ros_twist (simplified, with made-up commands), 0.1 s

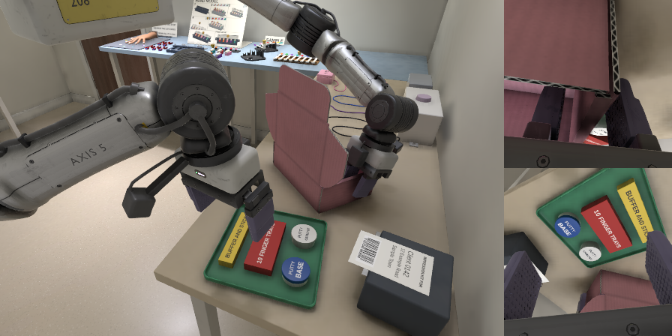R 521 -136 185, 9 13 -99, -100 -1 -9, 94. L 579 194 48, -14 -28 -95, 90 -44 0, 37. Base. Camera 731 -339 464, -53 62 -58, 77 64 -2

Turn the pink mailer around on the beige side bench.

right_twist: {linear: {x: 0.000, y: 0.000, z: 0.000}, angular: {x: 0.00, y: 0.00, z: 0.00}}
right_gripper: {position: 0.094}
left_twist: {linear: {x: 0.000, y: 0.000, z: 0.000}, angular: {x: 0.00, y: 0.00, z: 0.00}}
left_gripper: {position: 0.032}
cmd_vel: {linear: {x: 0.000, y: 0.000}, angular: {z: 0.00}}
